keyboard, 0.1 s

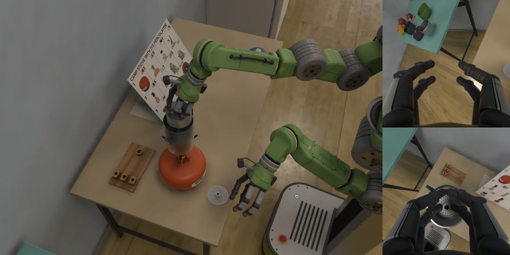R -81 929 704, -45 89 -7, -17 0 99, 0, tips 18 -7 145, 18 8 144, -18 16 147, -18 -15 147. L 121 1051 422, -53 67 -52, -8 57 82, 45, tips 19 31 146, 18 -30 146, -18 -30 147, -18 30 147. Base. Camera 1382, -2 83 56, 100 3 0

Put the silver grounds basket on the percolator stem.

R> a1 f5 z2 thumb 0 2 -1 index 0 -2 -1 middle 0 -3 -2 ring 0 2 -2
